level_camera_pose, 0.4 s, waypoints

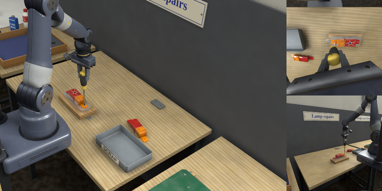R -217 911 1426, 0 100 1, -84 0 55, 31. Base. Camera 1136, 4 57 82, 100 -8 0
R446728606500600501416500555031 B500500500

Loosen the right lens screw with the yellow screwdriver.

R445728606500600501407500464022
